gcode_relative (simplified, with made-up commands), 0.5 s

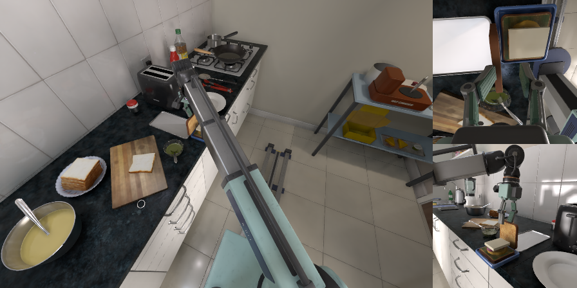R 539 558 126, 0 -8 -100, -2 -100 8, 43. Base. Camera 24 201 669, 57 25 -78, 41 -91 0

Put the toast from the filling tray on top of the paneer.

G91 G1 X0.0 Y0.0 Z1.0 A0.2 B-0.1 C0.0 S20.5
